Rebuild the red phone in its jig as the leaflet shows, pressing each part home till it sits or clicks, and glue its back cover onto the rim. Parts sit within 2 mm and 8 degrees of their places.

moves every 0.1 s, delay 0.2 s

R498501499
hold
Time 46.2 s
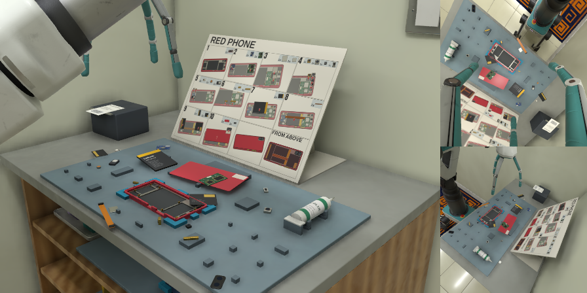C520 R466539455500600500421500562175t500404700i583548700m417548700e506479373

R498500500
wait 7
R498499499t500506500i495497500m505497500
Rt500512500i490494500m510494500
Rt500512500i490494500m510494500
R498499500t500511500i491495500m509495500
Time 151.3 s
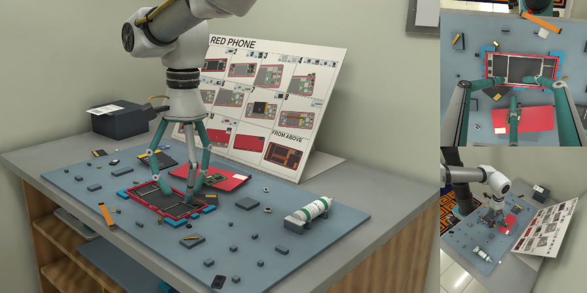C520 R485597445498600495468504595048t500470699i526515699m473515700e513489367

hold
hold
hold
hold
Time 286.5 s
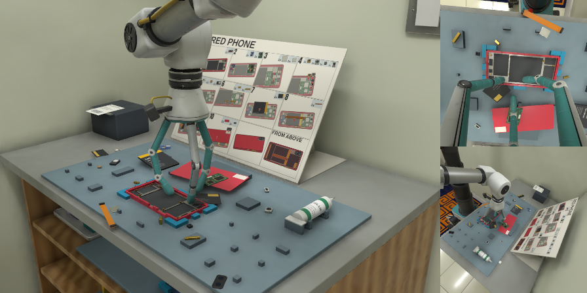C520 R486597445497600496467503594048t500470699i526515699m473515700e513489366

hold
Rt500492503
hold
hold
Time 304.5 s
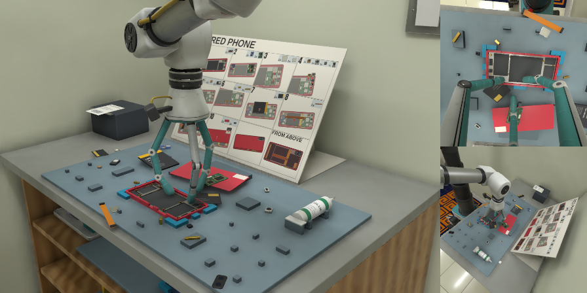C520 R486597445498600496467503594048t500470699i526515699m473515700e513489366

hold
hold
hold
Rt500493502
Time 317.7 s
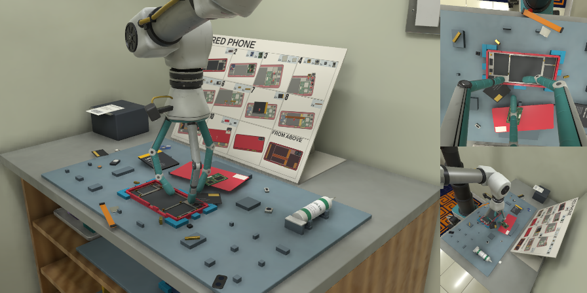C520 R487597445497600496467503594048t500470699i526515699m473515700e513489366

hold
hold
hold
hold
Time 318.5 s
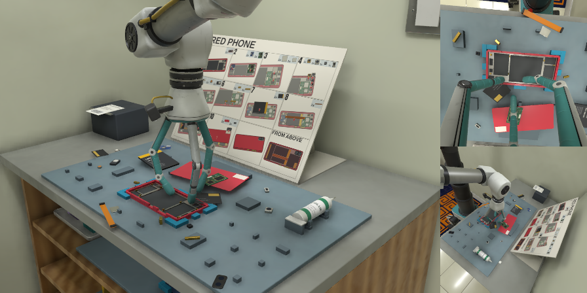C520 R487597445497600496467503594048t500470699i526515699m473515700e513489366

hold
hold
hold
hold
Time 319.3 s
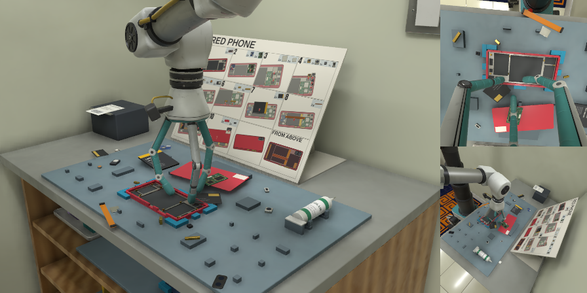C520 R487597445497600496467503594048t500470699i526515699m473515700e513489366

hold
hold
hold
hold
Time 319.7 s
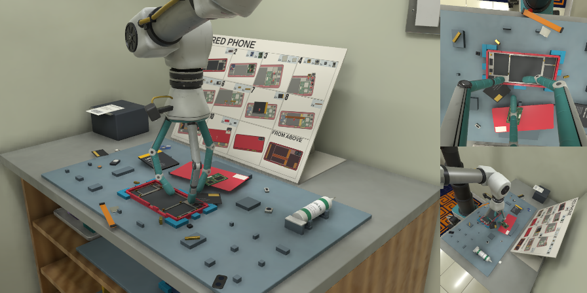C520 R487597445497600496467503594048t500470699i526515699m473515700e513489366

hold
hold
hold
hold
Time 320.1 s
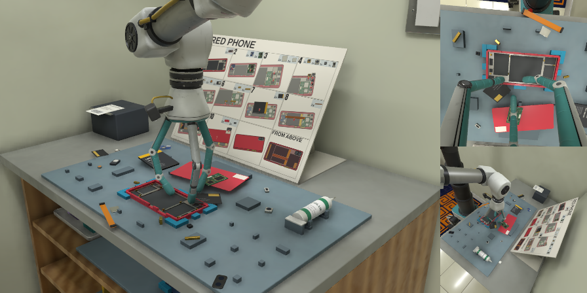C520 R487597445497600496467503594048t500470699i526515699m473515700e513489366

Rt500495503
hold
hold
Rt500494502
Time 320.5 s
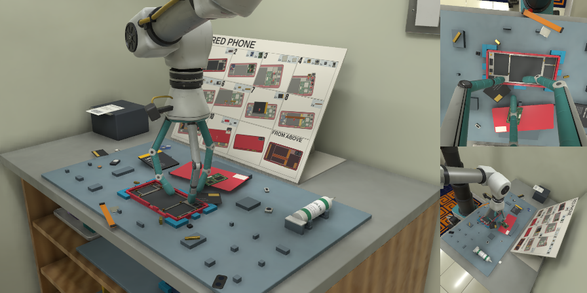C520 R487597445497600496467503594048t500470700i526515699m473515700e513489366

hold
hold
hold
Rt500494501
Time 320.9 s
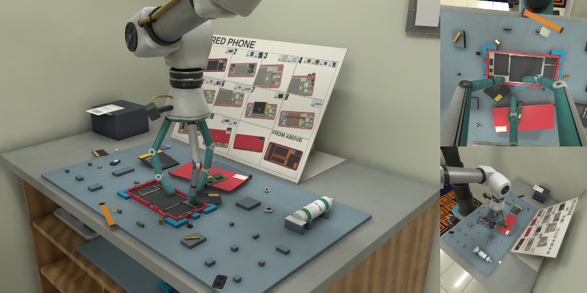C520 R487597445497600496467503594048t500470700i526515699m473515700e513488366

hold
hold
hold
hold
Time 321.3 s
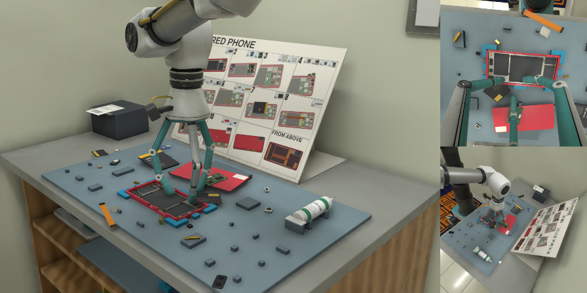C520 R487597445497600496467503594048t500470699i526515699m473515700e513489366

hold
hold
hold
hold
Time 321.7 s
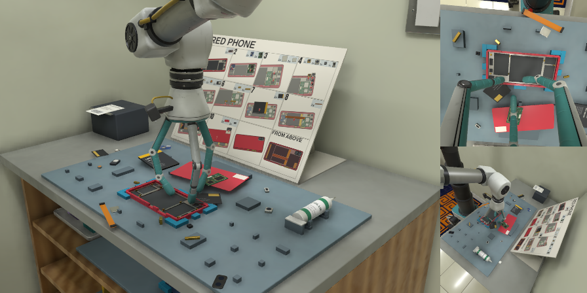C520 R487597445497600496467503594048t500470699i526515699m473515700e513489366

hold
hold
hold
hold
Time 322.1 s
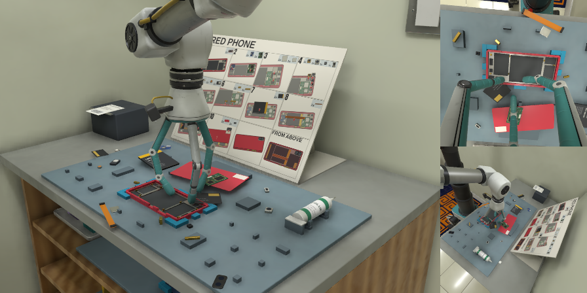C520 R487597445497600496467503594048t500470699i526515699m473515700e513489366

hold
hold
Rt500494503
hold
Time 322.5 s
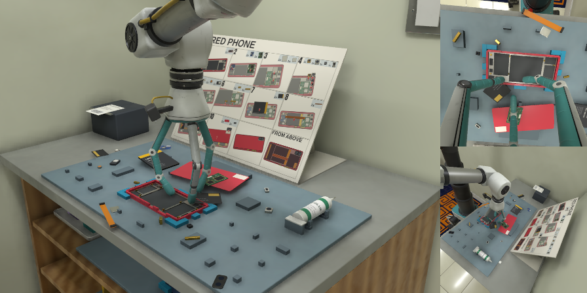C520 R487597445497600496467503594048t500470699i526515699m473515700e513489366

hold
hold
hold
hold
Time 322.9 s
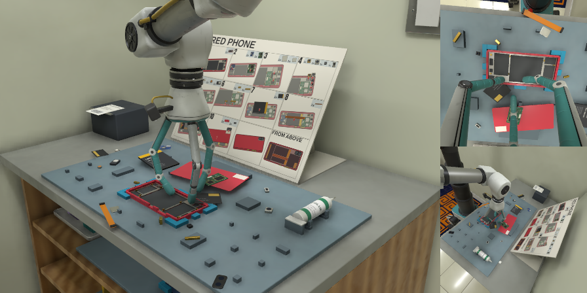C520 R487597445497600496467503594048t500470700i526515699m473515700e513488366

Rt500494502
hold
hold
hold
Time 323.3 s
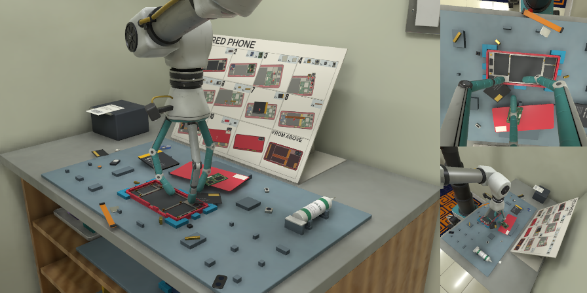C520 R487597445497600496467503594048t500470700i526515699m473515700e513488366

hold
Rt500493501
hold
hold
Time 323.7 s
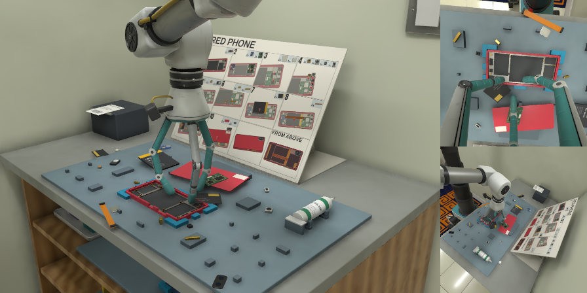C520 R487597445497600496467503594048t500470700i526515699m473515700e513488366

hold
R503509497
hold
Rt500494503
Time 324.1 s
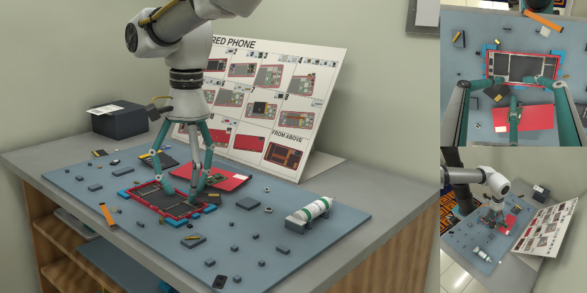C520 R487597445497600496467503594048t500470699i526515699m473515700e513489366

hold
hold
hold
hold
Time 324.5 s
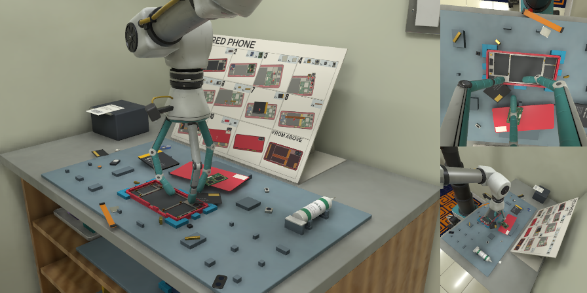C520 R487597445497600496467503594048t500470699i526515699m473515700e513489366

hold
hold
Rt500493502
hold
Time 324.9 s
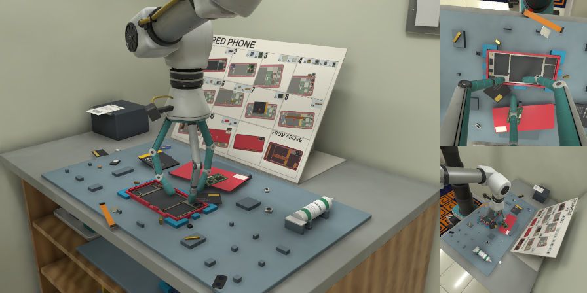C520 R487597445497600496467503594048t500470700i526515699m473515700e513488366

hold
hold
Rt500493502
hold
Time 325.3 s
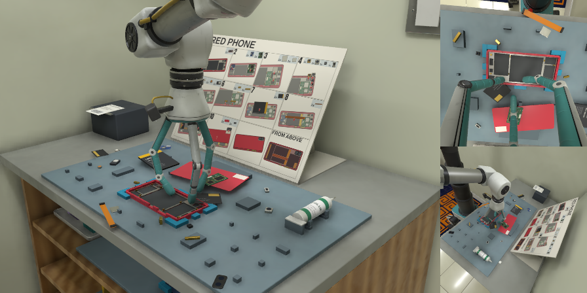C520 R487597445497600496467503594048t500470699i526515699m473515700e513489366

hold
hold
hold
hold
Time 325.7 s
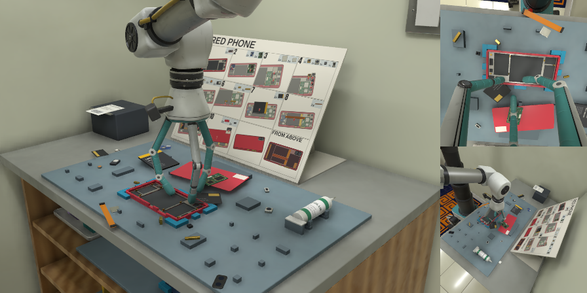C520 R487597445497600496467503594048t500470699i526515699m473515700e513489366

Rt500492502
hold
hold
hold
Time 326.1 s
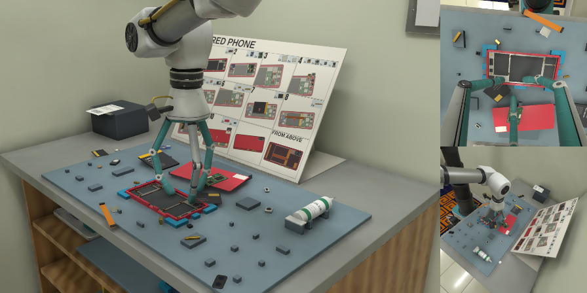C520 R487597445497600496467503594048t500470699i526515699m473515700e513489366

hold
hold
hold
hold
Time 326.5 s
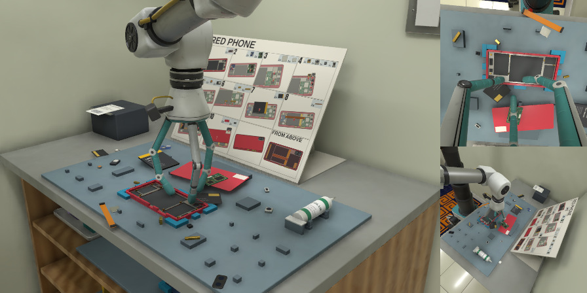C520 R487597445497600496467503594048t500470699i526515699m473515700e513489366

Rt500493503
hold
hold
hold
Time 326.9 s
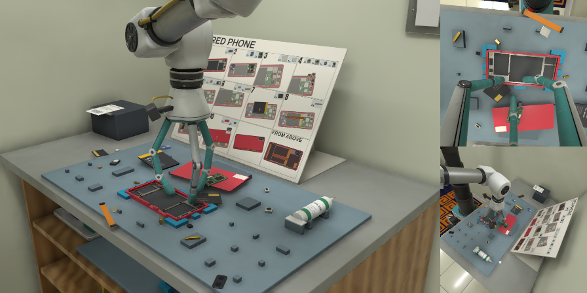C520 R487597445497600496467503594048t500470700i526515699m473515700e513489366

hold
hold
hold
Rt500492502
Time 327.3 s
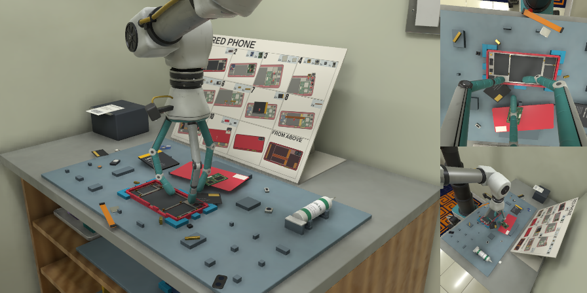C520 R487597445497600496467503594048t500470700i526515699m473515700e513488366

hold
hold
hold
hold
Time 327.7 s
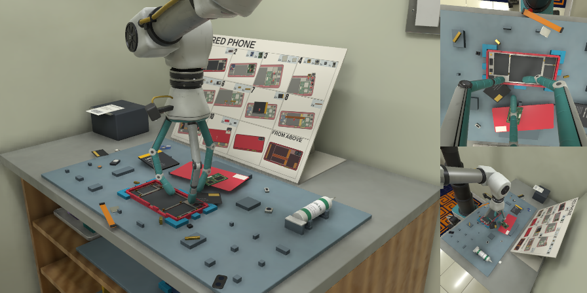C520 R487597445497600496467503594048t500470700i526515699m473515700e513488366

hold
Rt500493501
hold
hold
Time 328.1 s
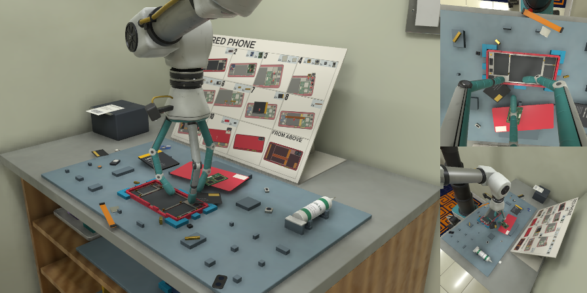C520 R487597445497600496467503594048t500470700i526515699m473515700e513488366

hold
hold
Rt500493503
hold
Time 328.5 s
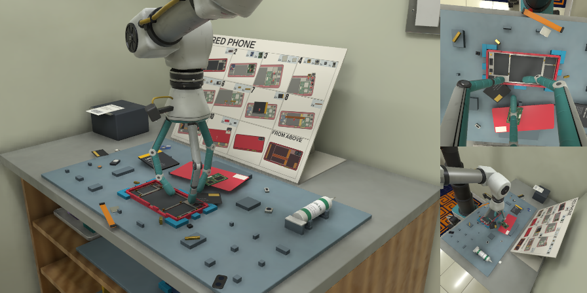C520 R487597445497600496467503594048t500470699i526515699m473515700e513489366

hold
hold
hold
hold
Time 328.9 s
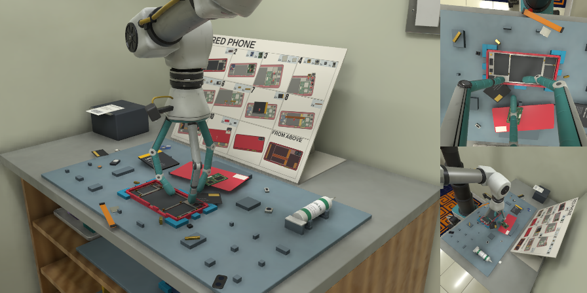C520 R487597445497600496467503594048t500470699i526515699m473515700e513489366

hold
hold
hold
hold
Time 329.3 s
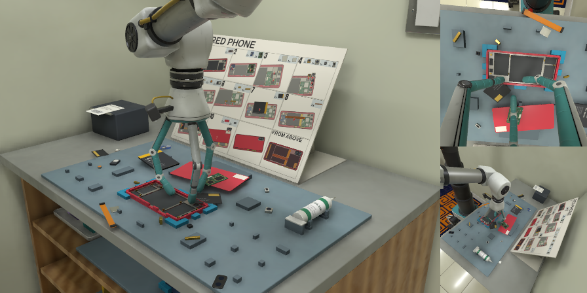C520 R487597445497600496467503594048t500470699i526515699m473515700e513489366

hold
hold
hold
Rt500492502
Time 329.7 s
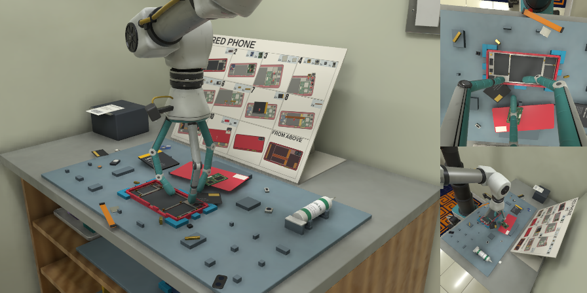C520 R487597445497600496467503594048t500470699i526515699m473515700e513489366

hold
hold
Rt500492503
hold
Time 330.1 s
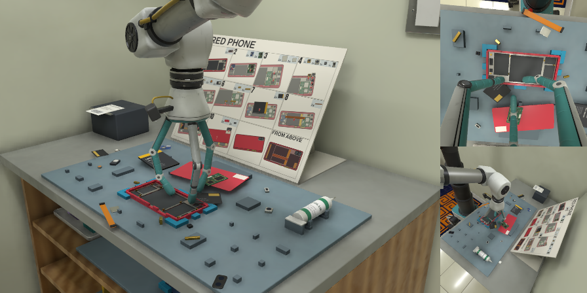C520 R487597445497600496467503594048t500470699i526515699m473515700e513489366

hold
hold
hold
hold
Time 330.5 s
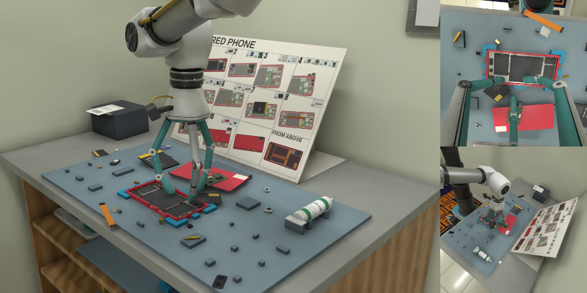C520 R487597445497600496467503594048t500470700i526515699m473515700e513488366

Rt500492502
hold
hold
hold
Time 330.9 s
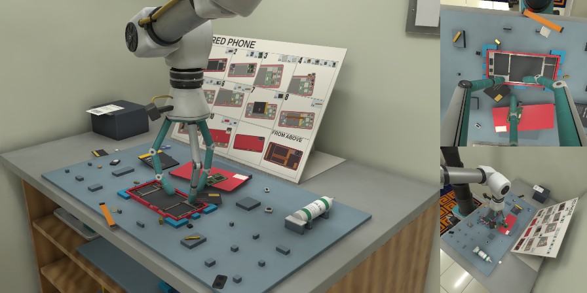C520 R487597445497600496467503594048t500470700i526515699m473515700e513488366

hold
hold
Rt500493502
hold
